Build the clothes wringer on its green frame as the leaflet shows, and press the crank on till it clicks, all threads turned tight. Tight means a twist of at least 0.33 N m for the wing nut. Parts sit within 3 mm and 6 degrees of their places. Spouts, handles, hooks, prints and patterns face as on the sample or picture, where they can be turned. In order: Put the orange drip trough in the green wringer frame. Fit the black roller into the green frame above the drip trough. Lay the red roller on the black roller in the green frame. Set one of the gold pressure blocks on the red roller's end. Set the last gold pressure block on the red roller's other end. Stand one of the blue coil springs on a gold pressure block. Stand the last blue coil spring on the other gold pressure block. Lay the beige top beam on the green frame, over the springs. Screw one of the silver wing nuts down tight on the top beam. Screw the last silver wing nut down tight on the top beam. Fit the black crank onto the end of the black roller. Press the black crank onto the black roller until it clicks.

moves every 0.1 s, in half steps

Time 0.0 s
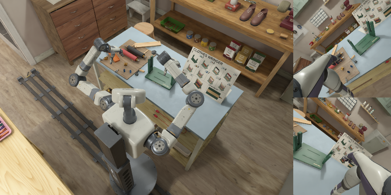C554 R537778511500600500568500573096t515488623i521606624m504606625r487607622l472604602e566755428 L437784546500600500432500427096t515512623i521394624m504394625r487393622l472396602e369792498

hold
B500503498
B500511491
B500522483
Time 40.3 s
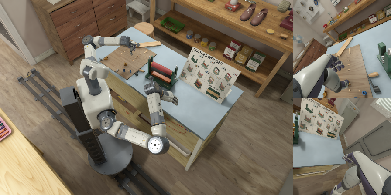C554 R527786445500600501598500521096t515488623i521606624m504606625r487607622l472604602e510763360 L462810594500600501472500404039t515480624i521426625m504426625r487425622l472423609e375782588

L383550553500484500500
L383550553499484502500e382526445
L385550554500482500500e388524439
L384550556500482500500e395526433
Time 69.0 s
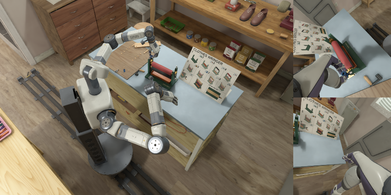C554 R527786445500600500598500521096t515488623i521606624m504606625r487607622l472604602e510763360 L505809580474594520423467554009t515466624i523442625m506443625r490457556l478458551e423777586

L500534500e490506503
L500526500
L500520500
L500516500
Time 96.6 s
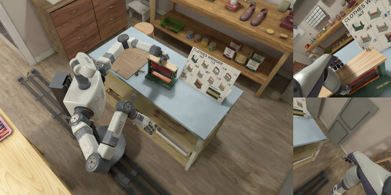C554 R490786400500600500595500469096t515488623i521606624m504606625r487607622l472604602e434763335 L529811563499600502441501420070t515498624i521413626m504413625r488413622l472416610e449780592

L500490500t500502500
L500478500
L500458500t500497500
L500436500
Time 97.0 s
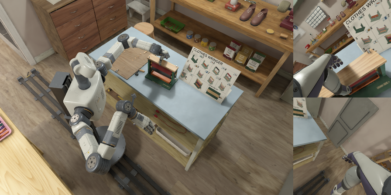C554 R490786400500600500595500469096t515488623i521606624m504606625r487607622l472604602e434763335 L529805563499600502441501420074t515498624i521409625m503409625r488409622l472407608e450780591

L500430500
L500440500
L500462500e507482494
L500482500
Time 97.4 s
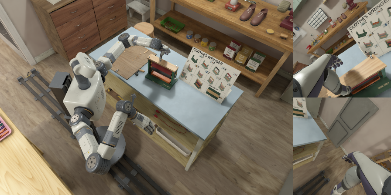C554 R490786400500600500595500469096t515488623i521606624m504606625r487607622l472604602e434763335 L529795563499600502441501420074t515498624i521409625m503409625r488409622l472407608e452776590

hold
hold
hold
B500500504
B500501510
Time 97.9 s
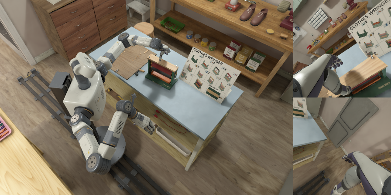C554 R491786401500600500595500470096t515488623i521606624m504606625r487607622l472604602e434763335 L528795564499600502441501419074t515498624i521409625m503409625r488409622l472407608e452776590

B499501518
B497501526
L499500502 B497502534
B497503540
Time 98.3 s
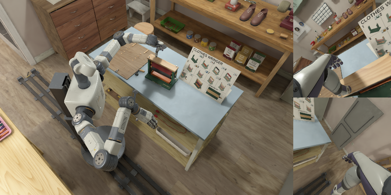C554 R494786411500600500598500478096t515488623i521606624m504606625r487607622l472604602e443763340 L519795577499600502448502415074t515498624i521409625m504409625r488409622l472407608e442776595

B496503547
B495504553
B495505559
B495506565
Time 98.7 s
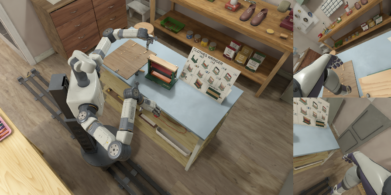C554 R500786432500600500600500494096t515488623i521606624m504606625r487607622l472604602e459763352 L497795599499600502462501407074t515498624i521409625m504409625r488409622l472407608e419776605

B494506569
B494507574
B494508577
B494509581
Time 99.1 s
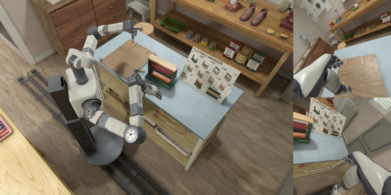C554 R502786462500600500599500516096t515488623i521606624m504606625r487607622l472604602e479763374 L462795624499600502484501401074t515498624i521409625m504409625r488409622l472407608e386776612

B495509583
B495510584
B495510585
B496511586
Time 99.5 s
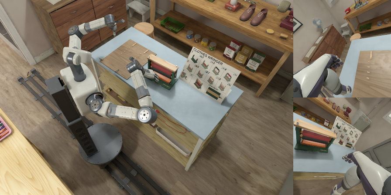C554 R496786496500600500592500540096t515488623i521606624m504606625r487607622l472604602e495763406 L417795644498600501509501400074t515498624i521409625m504409625r488409622l472407608e347776613

B497511586
B498511585
B499510584
B499510580
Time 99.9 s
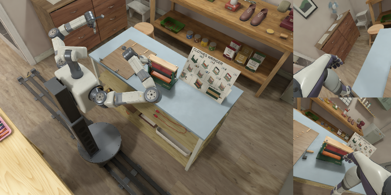C554 R483786529500600500579500562096t515488623i521606624m504606625r487607622l472604602e505763442 L370795653498600501533501406074t515498624i521409625m504409625r488409622l472407608e309776605

B499510577
B500509574
B501508569
B501508564
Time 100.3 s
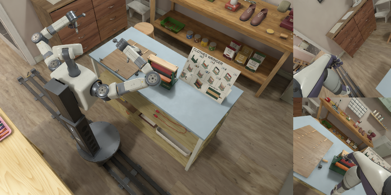C554 R466786555500600500564500577096t515488623i521606624m504606625r487607622l472604602e506763474 L329795651498600500553501415074t515498624i521409625m504409625r488409622l472407608e279776591

B501507559
B502506554
B502505547
B501504540
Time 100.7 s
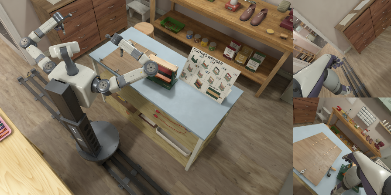C554 R452786571500600500552500586096t515488623i521606624m504606625r487607622l472604602e503763499 L302795646498600500565501424074t515498624i521409625m504409625r488409622l472407608e260776578

B501503534
B501502527
B501502519
B500501511
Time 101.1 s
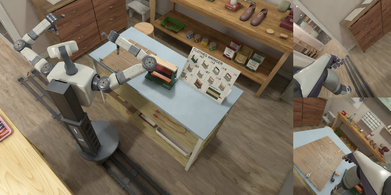C554 R444786577500600500545500589096t515488623i521606624m504606625r487607622l472604602e500763511 L289795641498600500570501429074t515498624i521409625m504409625r488409622l472407608e252776569

hold
hold
hold
hold
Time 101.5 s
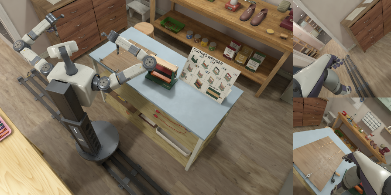C554 R444786577500600500545500589096t515488623i521606624m504606625r487607622l472604602e500763512 L289795641498600500570501429074t515498624i521409625m504409625r488409622l472407608e251776569

hold
hold
hold
hold
R482508497497498512500t500502501i500498501m500498500r500498500l500498501
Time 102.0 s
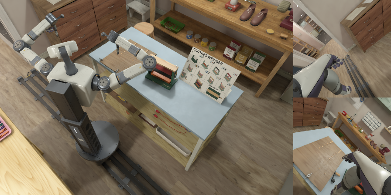C554 R444786577500600500545500589096t515488623i521606624m504606625r487607622l472604602e500763512 L289795641498600500570501429074t515498624i521409625m504409625r488409622l472407608e251776569

R457518494492496525500t500512501i500488501m500488500r500488500l500491505
R428526487487496544500t500511501m500488500r500488500l500492504
R407526479481496559500t500513500i500488500m500488500r500489500l501493503
R388518469473500573500t500511500i500489500m500488500r500488500l501489503
